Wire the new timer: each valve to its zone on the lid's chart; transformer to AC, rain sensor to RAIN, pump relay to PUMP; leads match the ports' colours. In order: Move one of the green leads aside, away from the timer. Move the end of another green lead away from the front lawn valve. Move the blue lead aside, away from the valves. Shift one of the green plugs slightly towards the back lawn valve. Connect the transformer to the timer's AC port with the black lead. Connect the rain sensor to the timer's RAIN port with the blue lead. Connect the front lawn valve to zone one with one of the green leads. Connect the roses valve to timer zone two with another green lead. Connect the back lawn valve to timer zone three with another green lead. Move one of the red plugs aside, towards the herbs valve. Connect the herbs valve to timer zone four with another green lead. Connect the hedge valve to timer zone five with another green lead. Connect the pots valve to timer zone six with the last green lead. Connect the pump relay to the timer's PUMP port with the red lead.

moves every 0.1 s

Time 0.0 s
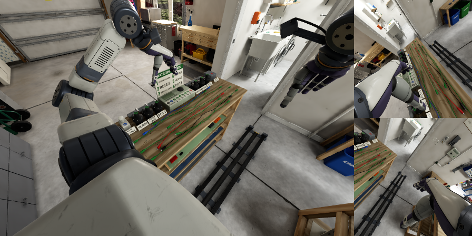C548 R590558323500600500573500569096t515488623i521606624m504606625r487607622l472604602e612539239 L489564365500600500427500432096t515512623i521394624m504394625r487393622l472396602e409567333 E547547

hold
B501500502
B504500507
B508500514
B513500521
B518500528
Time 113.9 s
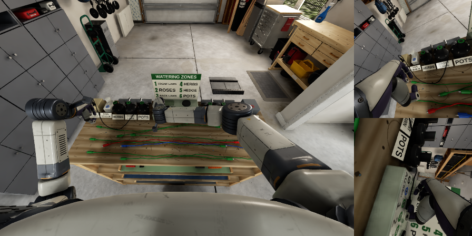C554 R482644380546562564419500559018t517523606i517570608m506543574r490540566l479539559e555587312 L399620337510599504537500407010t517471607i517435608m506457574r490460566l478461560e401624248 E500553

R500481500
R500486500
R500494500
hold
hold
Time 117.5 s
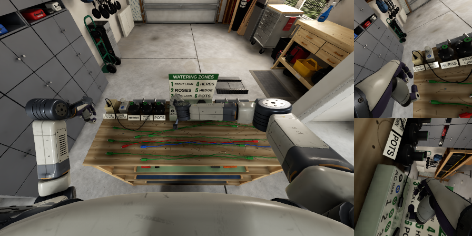C554 R509638379547562563420500560016t517525606i517569608m506543574r490540566l479539560e581582310 L399621337510599504537500407010t517471607i517435608m506457574r490460566l478461560e401625248 E500553

R501502502500520500500t500504500
R501502502500520500500t500500501i500499499
R502502502500520500500t500503499i501494498m500500499r500500499l500500499
R503502502500520499500t500501500i500499500m500501500r499500500l500499500
R502502502500520499500t501505498i501494498m500500499r500500499l500500499e470504502
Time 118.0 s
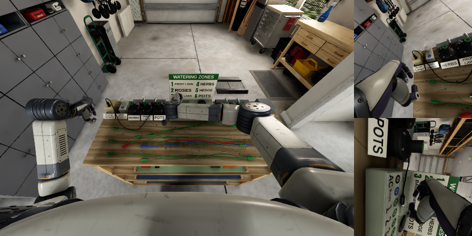C554 R511640380566562542446500584008t517530606i518563607m506543574r490540566l478539559e568587311 L399621337510599504537500407010t517471607i517435608m506457574r490460566l478461560e401625248 E500553

R501502502500520500500t500500501i499502501m500500501r500500501l501500500
R501501502500520500500i500502501
R502502502500520500500t500498501
R502502502500520499500
R502502502500518499500
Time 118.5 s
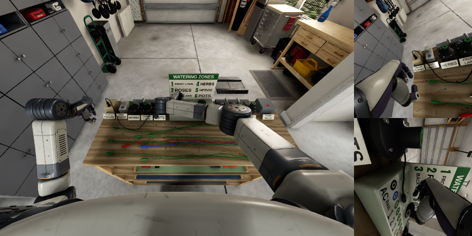C554 R513640380577562516480500598009t518530607i518565608m506543575r490540566l479539559e552589311 L399620337510599504537500407010t517471607i517435608m506457574r490460566l478461560e401624248 E500553

R501502501500512500500
hold
hold
hold
hold
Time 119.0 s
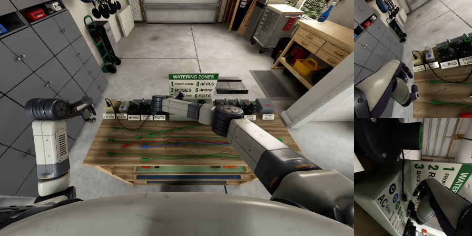C554 R513641380578562508490500600009t518530606i518565608m506543575r490540567l479539559e546589310 L399620337510599504537500407010t517471607i517435608m506457574r490460566l478461560e401624248 E500553

hold
R500504501501498500500
R500509501501496500500
R500512500
R500511500
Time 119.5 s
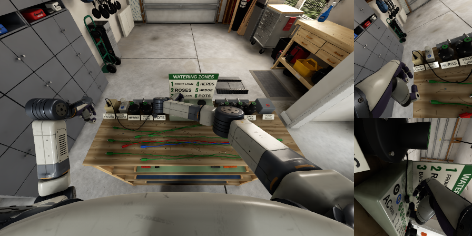C554 R513644380578562511487500599009t518530606i518565608m506543575r490540567l479539559e547590310 L399620337510599504537500407010t517471607i517435608m506457574r490460566l478461560e401624248 E500553

R500510500
R500509500
R500507500
R500505500t500505500i500495500
R500505500
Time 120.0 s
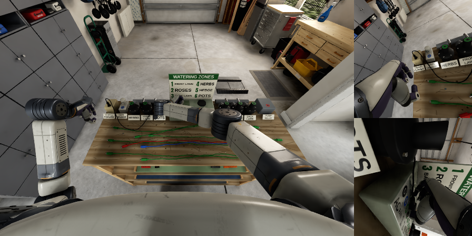C554 R513648380578562511486499599008t518530606i518564608m506543575r490540567l479539559e546592308 L399620337510599504537500407010t517471607i517435608m506457574r490460566l478461560e401624248 E500553

R500505500i500495500
Ri501495500
Ri501495500
Rt501497500i501497500
Rt501509494i502489493m500500498r500500498l500500499
